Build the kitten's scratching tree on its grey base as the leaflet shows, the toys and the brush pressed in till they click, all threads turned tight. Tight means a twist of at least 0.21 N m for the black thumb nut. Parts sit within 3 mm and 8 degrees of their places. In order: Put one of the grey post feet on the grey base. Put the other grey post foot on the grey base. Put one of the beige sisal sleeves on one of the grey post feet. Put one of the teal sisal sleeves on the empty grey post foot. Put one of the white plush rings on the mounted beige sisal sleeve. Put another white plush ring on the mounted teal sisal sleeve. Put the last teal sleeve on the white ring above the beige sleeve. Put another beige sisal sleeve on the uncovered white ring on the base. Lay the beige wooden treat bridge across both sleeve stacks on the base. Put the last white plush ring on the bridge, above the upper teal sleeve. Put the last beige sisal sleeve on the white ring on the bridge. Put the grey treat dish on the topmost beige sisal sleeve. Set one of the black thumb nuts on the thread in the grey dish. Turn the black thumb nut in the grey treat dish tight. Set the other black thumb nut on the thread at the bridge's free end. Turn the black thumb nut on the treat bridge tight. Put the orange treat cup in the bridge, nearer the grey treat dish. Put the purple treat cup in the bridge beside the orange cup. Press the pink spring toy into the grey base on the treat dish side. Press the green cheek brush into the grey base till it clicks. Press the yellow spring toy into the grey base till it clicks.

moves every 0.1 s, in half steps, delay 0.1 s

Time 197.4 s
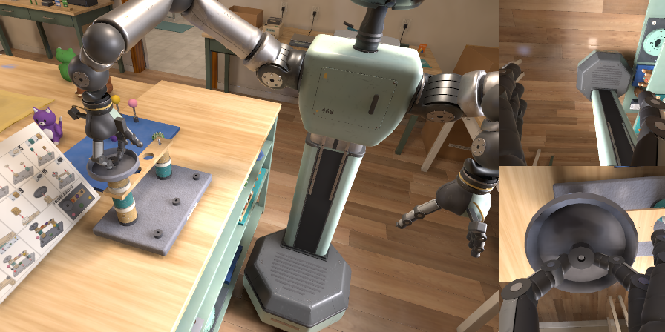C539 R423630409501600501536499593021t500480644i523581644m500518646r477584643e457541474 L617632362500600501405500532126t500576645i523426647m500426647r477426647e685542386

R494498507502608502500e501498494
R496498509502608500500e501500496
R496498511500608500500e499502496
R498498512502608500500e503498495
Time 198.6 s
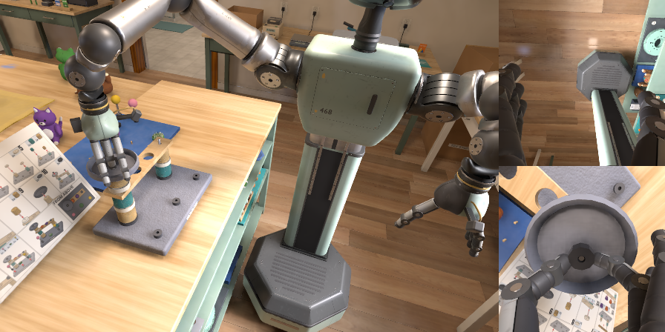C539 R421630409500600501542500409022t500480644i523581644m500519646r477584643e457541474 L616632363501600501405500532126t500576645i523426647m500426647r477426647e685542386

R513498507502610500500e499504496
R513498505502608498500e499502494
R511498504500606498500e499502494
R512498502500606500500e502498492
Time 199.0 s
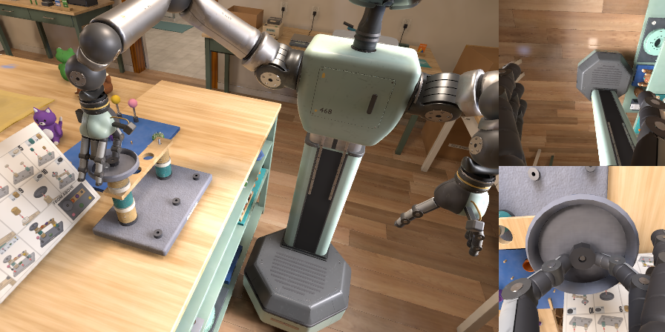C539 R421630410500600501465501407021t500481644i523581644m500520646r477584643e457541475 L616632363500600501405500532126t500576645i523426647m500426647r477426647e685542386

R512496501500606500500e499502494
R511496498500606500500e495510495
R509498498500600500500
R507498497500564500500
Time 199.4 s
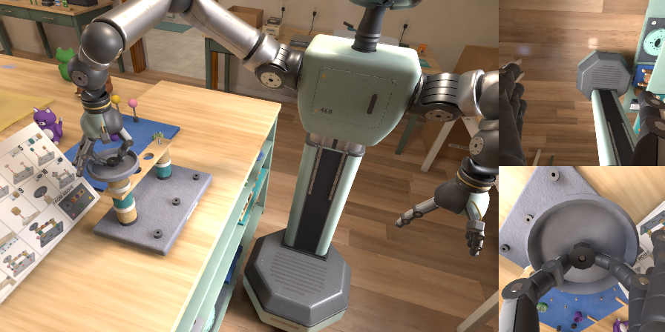C539 R421630411500600501409501458021t500480644i523581644m500519646r477584643e457542475 L616632363500600501405500532126t500576645i523426647m500426647r477426647e685543386

hold
R505496495
hold
Rt500507498m500488496r500504498
R505496495498504500500t500502499m500496499r500501499
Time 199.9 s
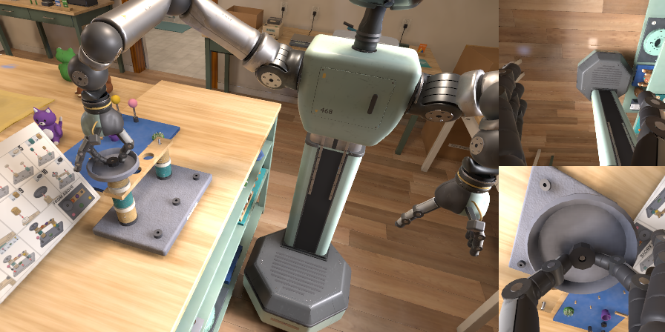C539 R422630411500600502403501475021t500480644i523581644m500519646r477584643e456543475 L616632363500600501405500532126t500576645i523426647m500426647r477426647e685543386

R505496495498506500500t500499500m500501500r500499500
R505498495500506500500r500499501
Rt500499500r500497502
R502498498500500500500m500500499
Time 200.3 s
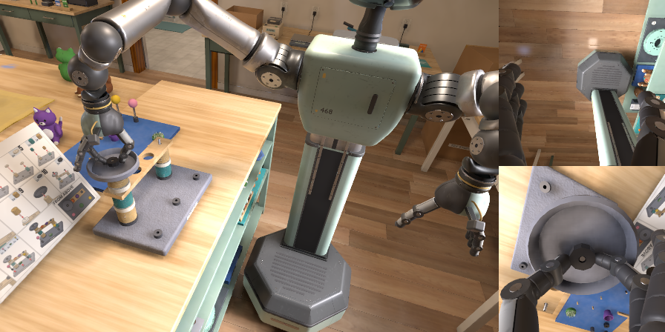C539 R422630410500600501403501477025t500479645i523581644m500522646r477584643e456543475 L616632363500600501405500532126t500576645i523426647m500426647r477426647e685543386

R502496498498490500500t500497500i500504498m500502500r500503498
R502496500498456500500t500494500i500510494m500505500r500510494
R504496503500418500500t500493500i500511493m500505500r500513491
R504498503500400500500t500495500i500510493m500503500r500513491
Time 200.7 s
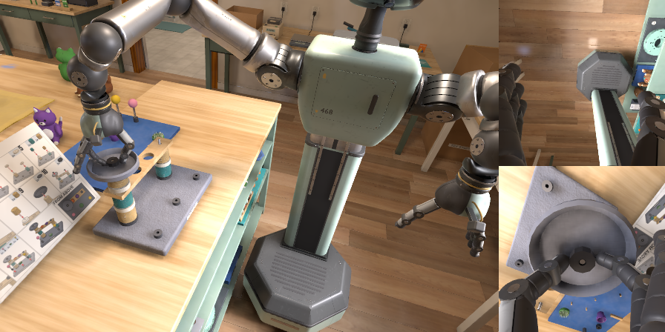C539 R422630409501600501407501463031t500476645i523585642m500524646r477586642e456543475 L616632363500600501405500532126t500576645i523426647m500426647r477426647e685543386

R502498500500396500500t500498500i500510493r500509493
R502498500498396500500i500510492r500508494
R502496502498396500500m500499500
R504496503500396500500i500505496r500503497
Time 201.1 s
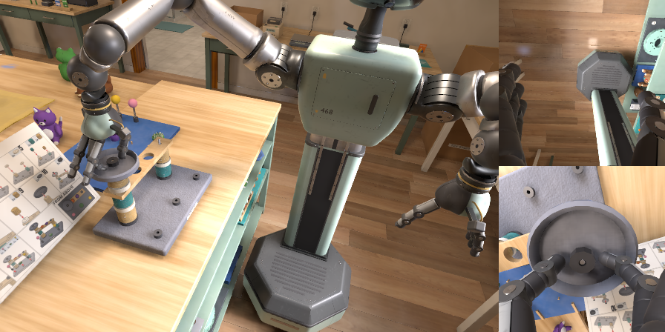C539 R422630409500600501459501409038t500471645i523598634m500527646r477599632e459539473 L616632363500600501405500532126t500576645i523426647m500426647r477426647e685543386

R502498502500394500500r500502498
R502498502498396500500e506494491
R502498502498394500500r500504496e498502498
R502498502500394500500e497504495
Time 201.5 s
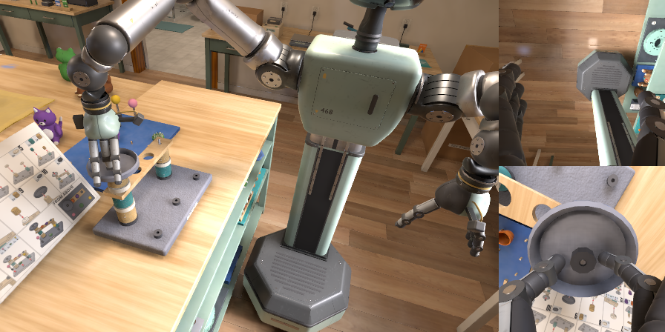C539 R422629410501600501534501406037t500471645i523603629m500526646r477600632e462535472 L616632363500600501405500532126t500576645i523426647m500426647r477426647e685543386

R502498502500396500500e502498492
R502498500500396500500e499502494
R504496501500396500500
R504498503500398500500e501500494
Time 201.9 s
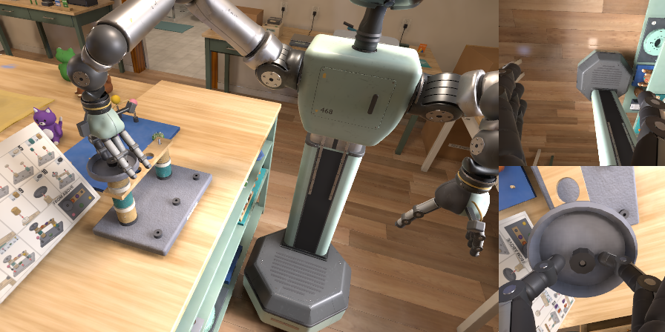C539 R422630410501600501591500458037t500471645i523603629m500526646r477600631e462535472 L616632363500600501405500532126t500576645i523426647m500426647r477426647e685542386

R502496502498396500500e494506499
R502498502498396500500e496504497
R502498502500396500500e501500494
R502498502500394500500e502502492
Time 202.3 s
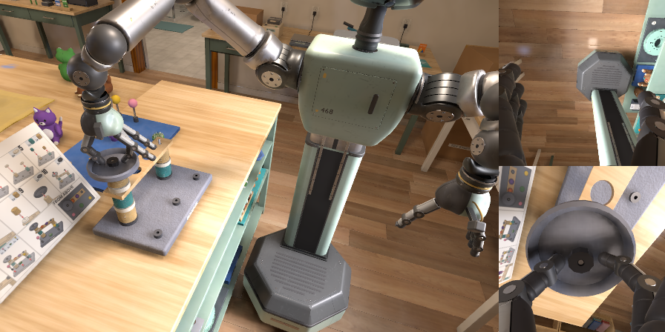C539 R422629410501600501594499533037t500471645i523603629m500526646r477600631e462535472 L616632363500600501405500532126t500576645i523426647m500426647r477426647e685542386

R502498500500394500500e504498493
R504498501498396500500e501500494
R504496503498396500500e496504497
R502498502500394500500e499502496
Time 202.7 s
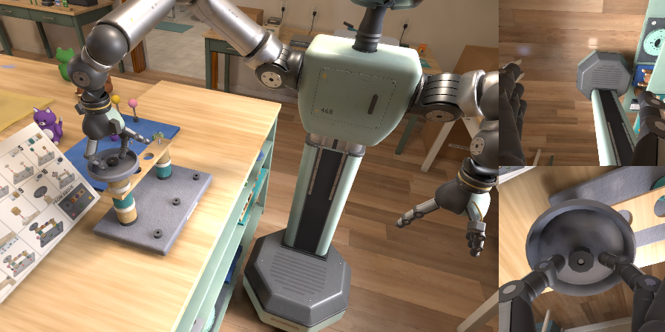C539 R422629409501600501543499590037t500471645i523603629m500526646r477600631e462535472 L616632363500600501405500532126t500576645i523426647m500426647r477426647e685542386

R502498502500396500500e499500494
R502498502500396500500e501500494
R502498502498394500500e501500494
R502496500498396500500e501500494
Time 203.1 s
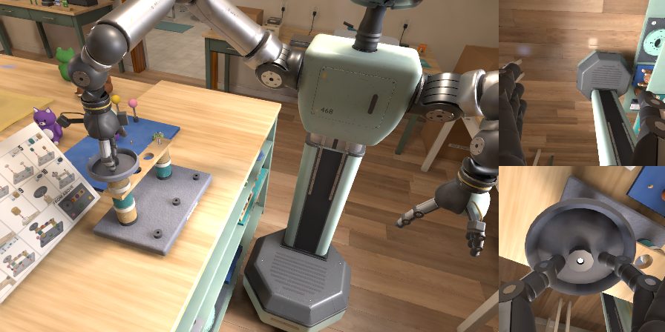C539 R422629410501600501466499594037t500471645i523603629m500526646r477600631e462535472 L616632363500600501405500532126t500576645i523426647m500426647r477426647e685542386

R504496503500396500500e504498493
R504498503500396500500
R502498502498404500500
R502498500498440500500
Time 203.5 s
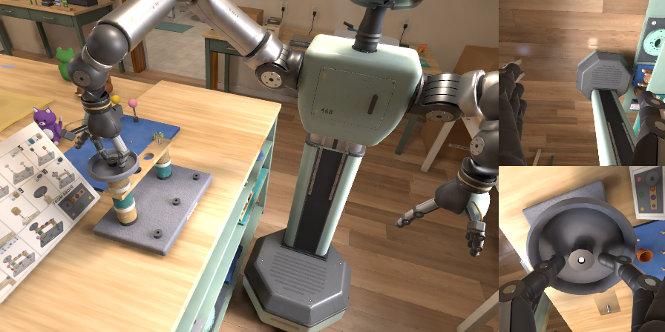C539 R422629410500600501409500542037t500471645i523602629m500526646r477600631e463534471 L616632363500600501405500532126t500576645i523426647m500426647r477426647e685543386

R502498502500478500500
hold
R502498502
Rt500502500m500499500r500502498
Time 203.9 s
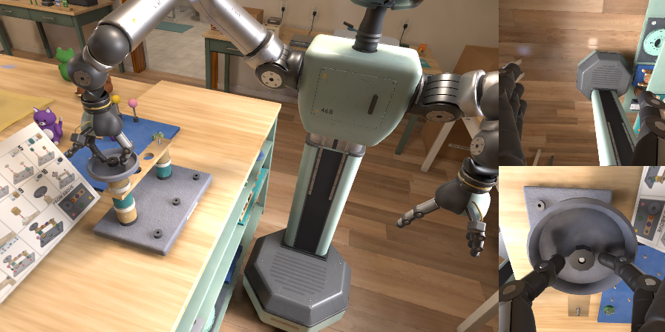C539 R422629410501600501401500517037t500471645i523602629m500526646r477600631e465532470 L616632363500600501405500532126t500576645i523426647m500426647r477426647e685543386

R502498500500504500500t500505500m500496500
hold
R502498500500506500500t500505500m500496500r500503497
R502498502500506500500t500505500m500496500
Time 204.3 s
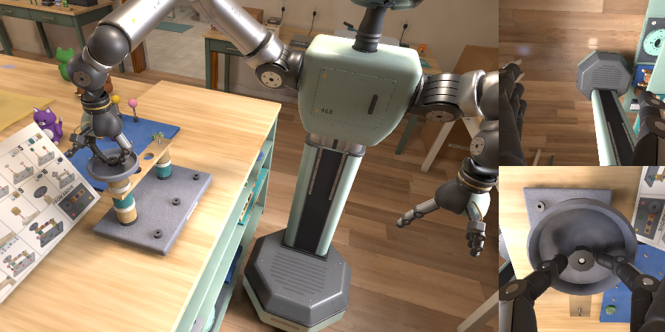C539 R422629410501600501402500519030t500475645i523602629m500523646r477599632e465532470 L616632363500600501405500532126t500576645i523426647m500426647r477426647e685543386

R502498502500506500500t500505500m500496500
R502496502500514500500t500505500m500496500
R502498500500548502500t500502499m500498499
R502498502500584502500t500505498i500498501m500491497r500502498
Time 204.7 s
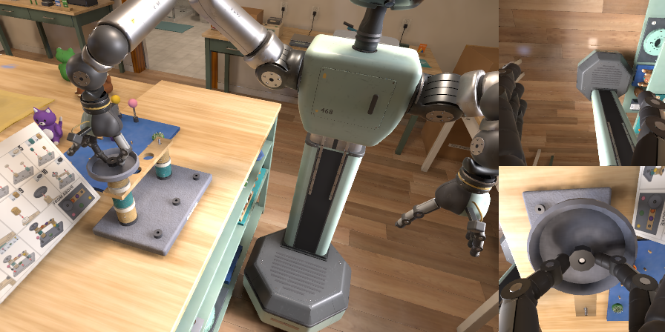C539 R422629410501600501404500530025t500478645i523602629m500521647r477599633e465532470 L616632363500600501405500532126t500576645i523426647m500426647r477426647e685543386

R500498502500600500500t500509497i500495504m500485495r500498501
R500498502500600500500t500510496i500494505m500484494r500495504e477526503
R502498502500602500500t500512496i500494505r500495504
R502498502500604500500i500494505m500485495r500496503
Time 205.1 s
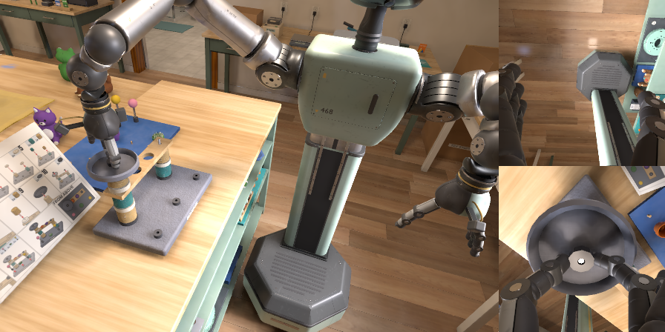C539 R422629409501600501448500586023t500479645i523598633m500519646r477593637e461537473 L616632363500600501405500532126t500576645i523426647m500426647r477426647e685542386

R502498502502604500500i500493505
R502498502502602500500i500493504r500498502
R502498502502602500500i500493504e497508495
R502498502502602500500i500493504r500498501e504500493
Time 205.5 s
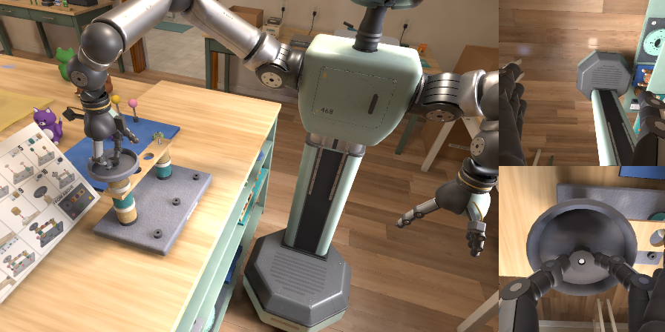C539 R422630409501600501524499597023t500479645i523589639m500519646r477590639e457541474 L616632363500600501405500532126t500576645i523426647m500426647r477426647e685542386

R501498504502602502500i500493504e501500494
R501498504500602502500i500493504e503496495
R501498504500606500500i500494503
R501498504500602500500e502500492
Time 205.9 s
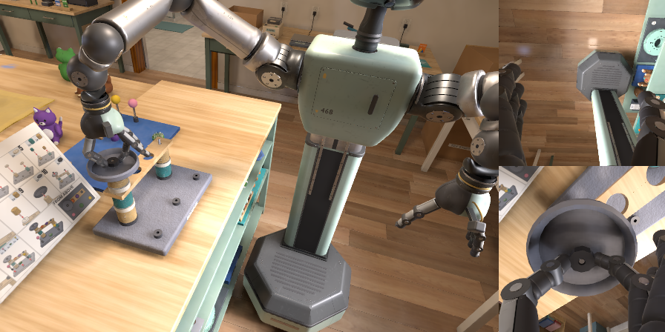C539 R422629409500600501585499553023t500479645i523582643m500519646r477585643e457541474 L616632363500600501405500532126t500576645i523426647m500426647r477426647e685543386

R501498504500602500500
R501498504502604500500e502498492
R501498504502604500500e502498490
R503498505502604500500e504496493
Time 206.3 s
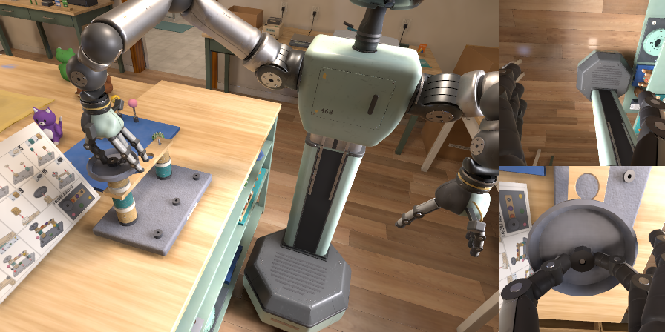C539 R422630409501600501598500479023t500480645i523579645m500520647r477584643e457541474 L616632363500600501405500532126t500576645i523426647m500426647r477426647e685543386

R503498505500604500500
R504498503500604500500e501500494
R504498503500602500500
R504498503502602500500e502498492
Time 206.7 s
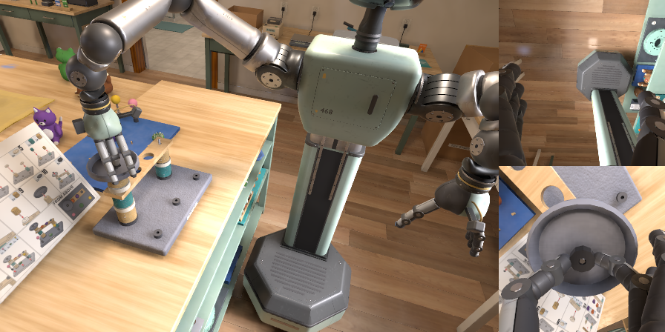C539 R422630409501600501555500417023t500480645i523579645m500520647r477584643e457541474 L616632363500600501405500532126t500576645i523426647m500426647r477426647e685543386

R504498503502604500500e504494491
R504498503502602500500e503498495
R504498503500602500500e501500496
R502498502500602500500
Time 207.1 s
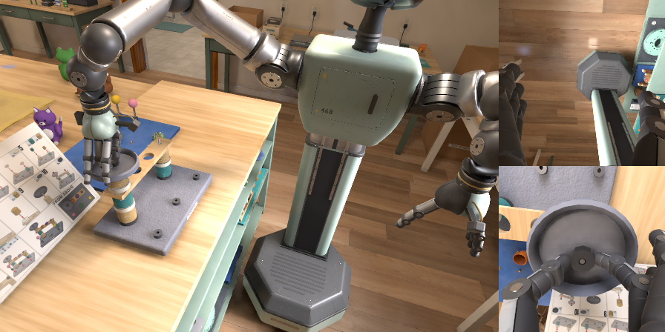C539 R422630409501600501482501402023t500480645i523579645m500520646r477584643e457541474 L616632363500600501405500532126t500576645i523426647m500426647r477426647e685542386

R502498502502604502500e501500494
R502498502502602502500e503498495
R502498502500602500500
R502498502500596500500
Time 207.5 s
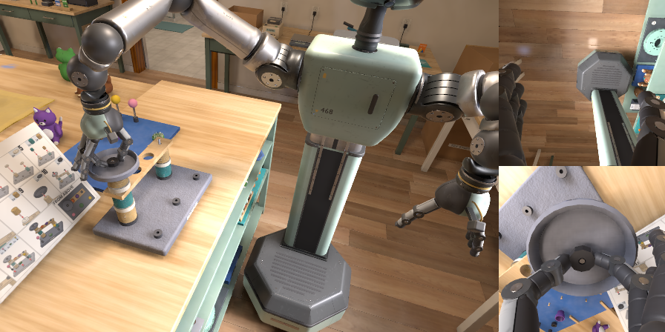C539 R422630409500600501419501442023t500480645i523579645m500520646r477584643e457541474 L617632363500600501405500532126t500576645i523426647m500426647r477426647e685542386

R502498502500562500500
hold
hold
hold
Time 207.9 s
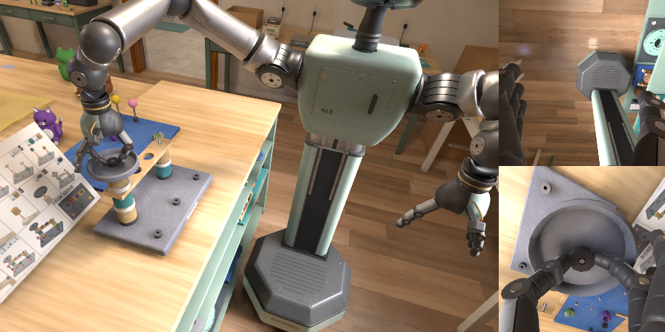C539 R422630409501600501403501475023t500479645i523579645m500520646r477584643e455544475 L616632363500600501405500532126t500576645i523426647m500426647r477426647e685542386

R502498502500502500500t500505498m500491497r500502499
R502498502500504500500t500499500m500499500r500501500
R502498502500504500500m500501500
hold
Rt500500499m500501500r500499500
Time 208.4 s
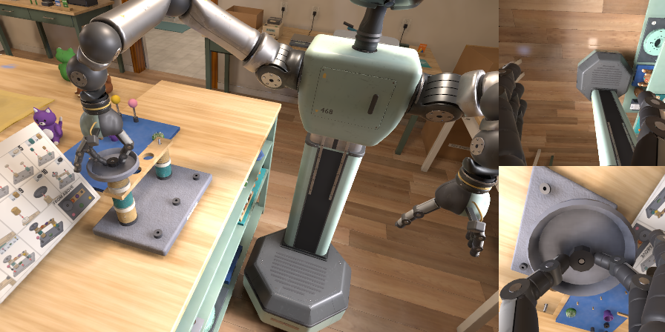C539 R422630409501600501403501477025t500478645i523579645m500521647r477584643e455544475 L616632363500600501405500532126t500576645i523426647m500426647r477426647e685542386

R502498502500490500500t500499500i500502499m500501500r500501500
R502498502500454500500t500495500i500506497m500505500r500503498
R502498500500416500500t500493500i500513492m500505500r500511493
R504498501498400500500t500494500i500516491r500511492
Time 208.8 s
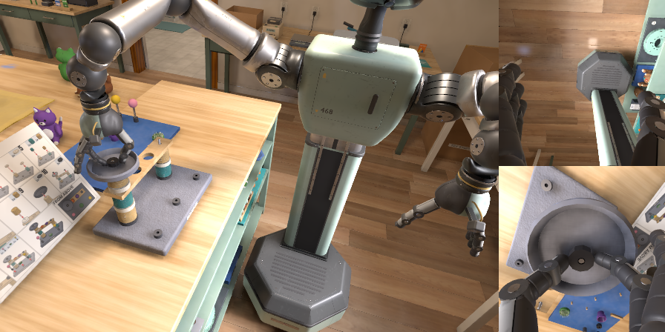C539 R422630410501600501407501464029t500476645i523581644m500523647r477585642e456543474 L616632363500600501405500532126t500576645i523426647m500426647r477426647e685542386

R504498503498396500500t500497500i500515490r500510493
R502496502500394500500i500511492r500505496
R502496500500394500500t500501500i500507494r500505496
R504498501500396500500e522474484
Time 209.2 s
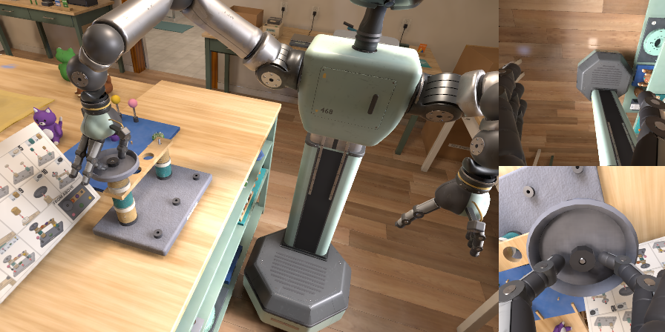C539 R422630410500600501459501409038t500471645i523598633m500527647r477595636e459539473 L616632363500600501405500532126t500576645i523426647m500426647r477426647e685542386

R504498503498396500500r500504497e515482489
R502498502498396500500r500504497e508492491
R502498502500396500500i500501499r500504497e501502494
R502498502500396500500r500504496e497504495
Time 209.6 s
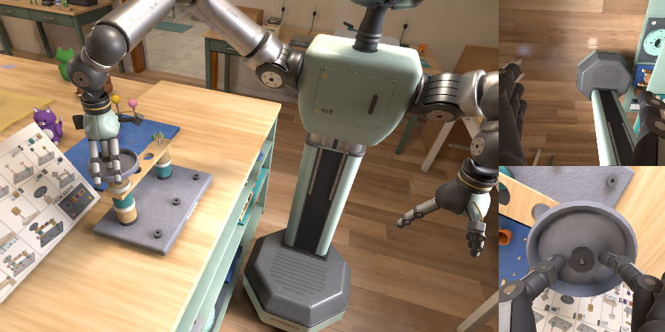C539 R422630409501600501535501406037t500472645i523602630m500527647r477599633e462535472 L616632363500600501405500532126t500576645i523426647m500426647r477426647e685542386

R502498502500396500500e499500494
R502498502498396500500e499502494
R502498502498394500500e503500495
R502498502500396500500e502500492
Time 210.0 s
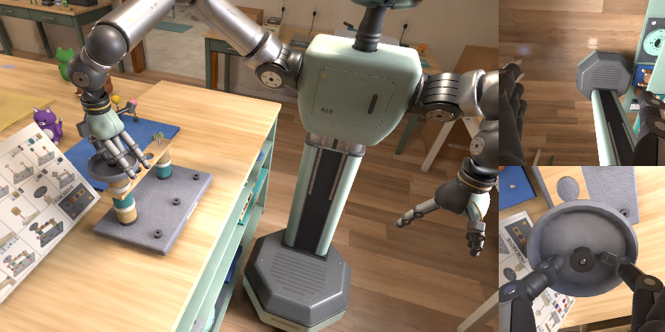C539 R422630409501600501591500458037t500472645i523602629m500527647r477602630e462535472 L616632363500600501405500532126t500576645i523426647m500426647r477426647e685542386

R504496501500396500500e500500492
R504498501500394500500e499502494
R502498502500394500500e499504496
R502498502500396500500e499502496
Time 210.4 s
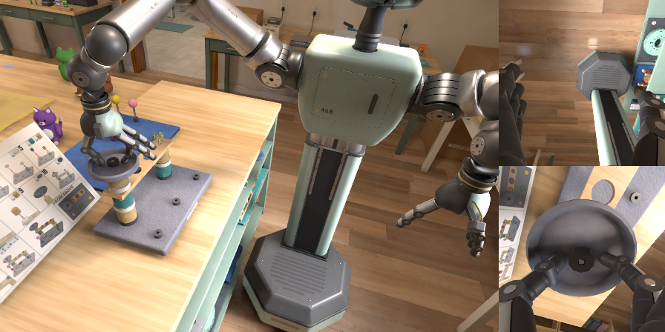C539 R422630409501600501594499534037t500472645i523603629m500527647r477602629e462535472 L616632363500600501405500532126t500576645i523426647m500426647r477426647e685542386

R502498502498396500500e503498495
R502498502498396500500e501500494
R502498502500394500500e499504496
R502498500500396500500e499502494
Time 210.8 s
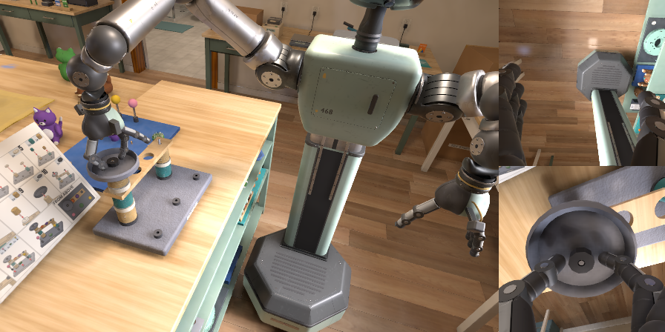C539 R422630410501600501542499591037t500472645i523603629m500527647r477603629e462535472 L616632363500600501405500532126t500576645i523426647m500426647r477426647e685543386

R502498500500396500500e499502494
R504498503498394500500e503498495
R504498503498396500500e503498496
R504496503500394500500e499500494
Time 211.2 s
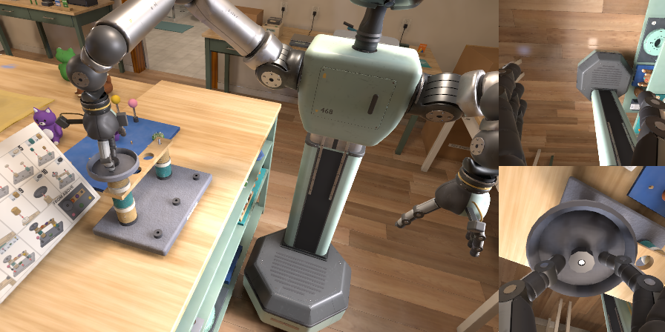C539 R422630409501600501467499594037t500472645i523603629m500527647r477603629e462535472 L616632363500600501405500532126t500576645i523426647m500426647r477426647e685543386

R502496502500394500500
R502500502498398500500e511490488
R502498500498404500500
R502496502500438500500
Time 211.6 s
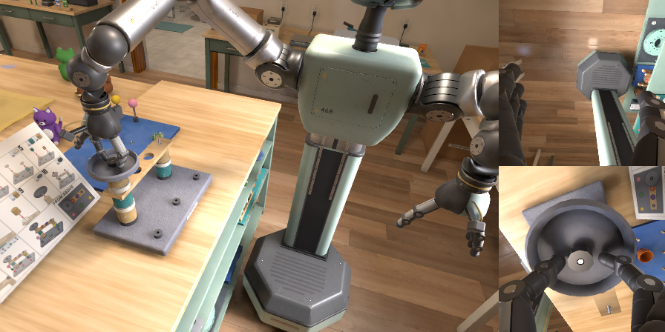C539 R422630409501600501410500544037t500472645i523603629m500527647r477603629e463533471 L616632363500600501405500532126t500576645i523426647m500426647r477426647e685542386

R502496502500478500500
hold
hold
hold
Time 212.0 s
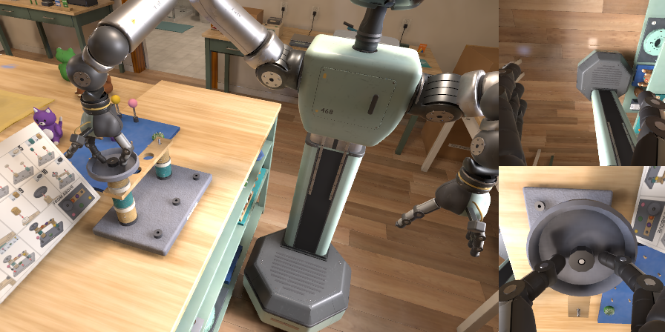C539 R422630409501600501401500517037t500472645i523603629m500527647r477603629e465532470 L616632363500600501405500532126t500576645i523426647m500426647r477426647e685543386

hold
R504498503500502500500t500503500m500496500
R504498503500504500500t500505500m500495500
R502498500500506500500m500495500
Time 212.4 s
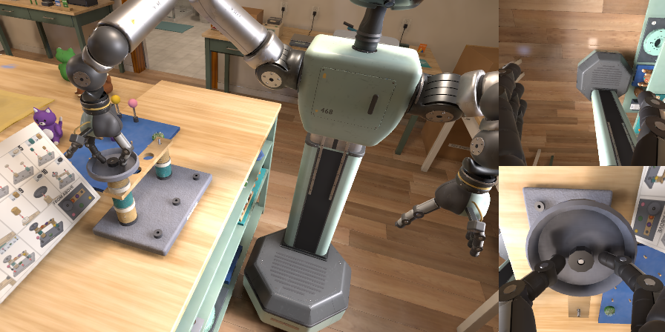C539 R422630410501600501402501518036t500472645i523603629m500526647r477603629e465532470 L616632363500600501405500532126t500576645i523426647m500426647r477426647e685543386

R502498500500506500500t500505500m500495500
R502498502500506500500t500505500m500495500
R502498502500514500500t500500501m500494500
R502498502500548502500t500503499i500499501m500494498r500499501
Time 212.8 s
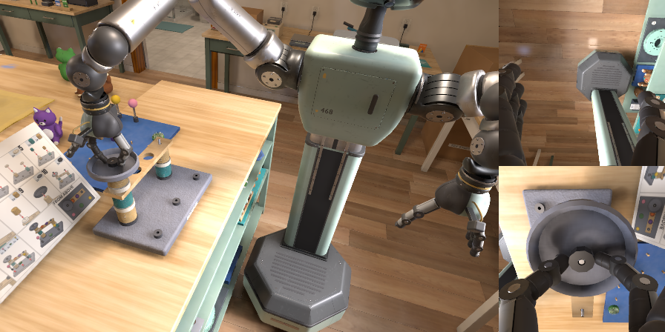C539 R422630409501600501402501522026t500477645i523603629m500521647r477603629e465532470 L616632363500600501405500532126t500576645i523426647m500426647r477426647e685543386

R502498502500582502500t500507497i500496504m500489495r500496504
R502498502500600500500t500511495i500494505m500484493r500494505e476526505
R502498502500604500500t500511496i500494505m500485494r500494505
R502498502502604500500i500494505m500485495r500494505
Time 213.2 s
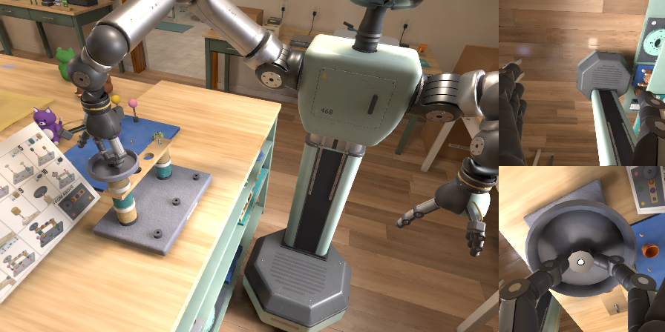C539 R422630409501600501426500567023t500478645i523600632m500519646r477600632e462535472 L616632363500600501405500532126t500576645i523426647m500426647r477426647e685542386

R502496500502604500500t500511497i500494505r500494505
R502496500500606500500i500493505r500493505
R502496502500606500500i500494504r500494504
R502498502500604500500e495510497
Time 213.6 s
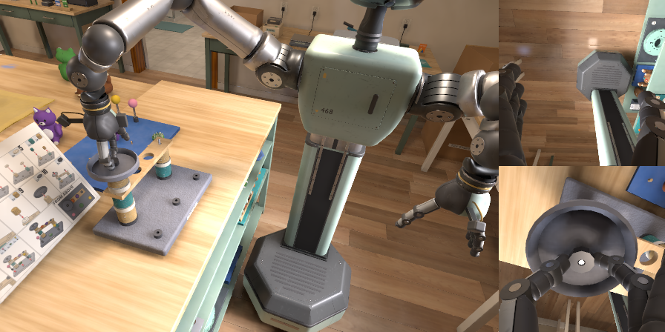C539 R422630409501600501494499600023t500479644i523593637m500519646r477593637e458540474 L616632363500600501405500532126t500576645i523426647m500426647r477426647e685542386

R502498502502602500500i500495503m500484494r500495503e502500492
R502496502502604502500
R502498502502602502500i500495503r500495503e501500494
R502498502500604500500e503498495
